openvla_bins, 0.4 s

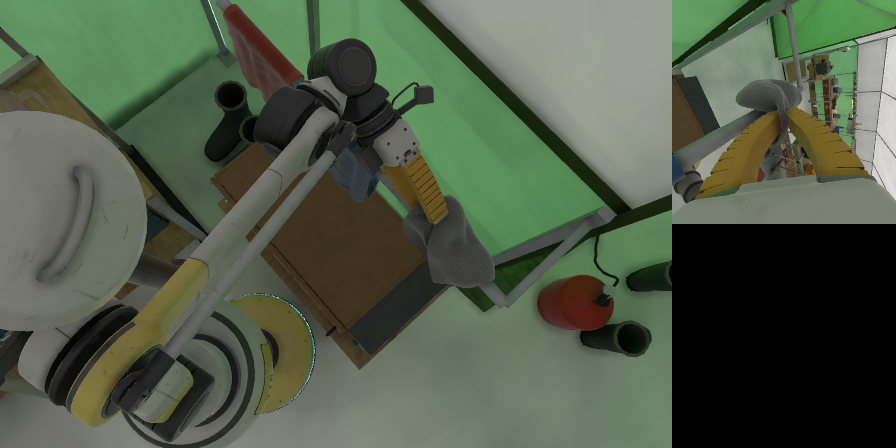R 150 -14 770, 55 72 42, 37 24 -90, 4. Camera 2287, 1 -20 -98

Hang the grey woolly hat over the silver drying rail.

117 118 140 135 121 128 3
